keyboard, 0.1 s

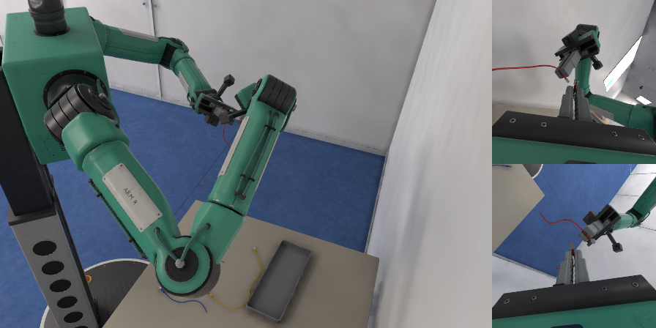R 19 551 868, -25 69 67, -54 -68 50, 4. L -29 572 907, 34 -30 -89, -85 -51 -16, 4. Camera 988, 2 63 78, 100 -3 0

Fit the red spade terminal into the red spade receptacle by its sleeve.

R> d5 r15 w3 i3 q2 l2 x4 L> d2 r2 s1 k2 e1 j1 x4
